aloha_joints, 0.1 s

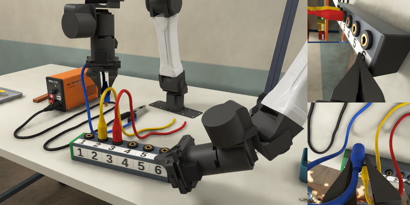R joints 4 13 84 80 89 -41, 370 -307 946, 6 2 -100, -71 71 -3, 21. L joints 31 34 113 -29 52 71, 428 -76 856, 30 -88 -37, -10 35 -93, 0. Camera 851 261 1179, -72 -60 -34, -64 77 0
[0.534, 0.587, 1.969, -0.503, 0.916, 1.245, 0.00, 0.063, 0.220, 1.474, 1.390, 1.557, -0.722, 0.28]

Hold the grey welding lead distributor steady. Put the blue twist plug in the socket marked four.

[0.534, 0.587, 1.969, -0.503, 0.916, 1.245, 0.00, 0.149, 0.091, 1.627, 1.366, 1.561, -0.640, 0.14]
